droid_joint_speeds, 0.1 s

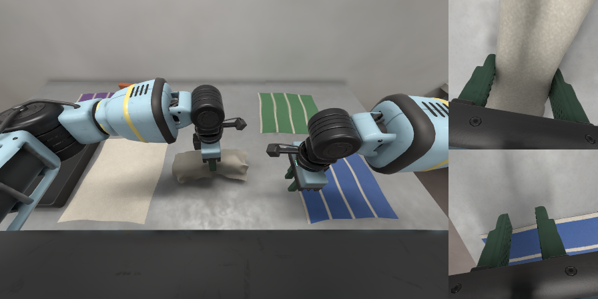R joints 115 51 -100 133 83 -83 -8, 363 -193 889, -1 0 -100, 100 0 -1, 27. L joints 105 20 -87 104 80 -92 -1, 444 38 883, 0 1 -100, -100 -10 0, 54. Torso joints 416. Base. Head 0 55. Camera 181 0 1311, 57 0 -82, 0 -100 0

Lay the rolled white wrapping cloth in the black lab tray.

[-0.01, 0.00, -0.01, -0.01, -0.01, 0.01, 0.00, 0.75, 0.10, 0.35, 0.09, 0.13, 0.14, -0.05, -0.29, 0.59, 0.004, 0.000, 0.000, 0.00, 0.00, 0.00]
